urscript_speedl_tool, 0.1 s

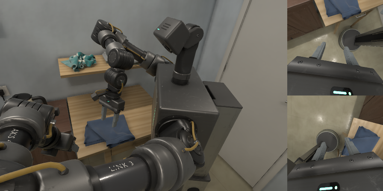R -124 496 537, -14 97 -20, -80 0 59, 60. L -249 494 380, 6 90 44, 99 0 -13, 60. Base. Camera 1623, 4 54 84, 100 -7 0

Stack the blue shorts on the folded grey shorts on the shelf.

speedl(in_tool([-0.007, 0.009, -0.003, 0.00, 0.00, 0.00]), a=5) # right
rq_move(116) # right
speedl(in_tool([0.003, -0.002, 0.001, 0.00, 0.00, 0.00]), a=5) # left
rq_move(117) # left
set_base([0.043, -0.001, -0.58])
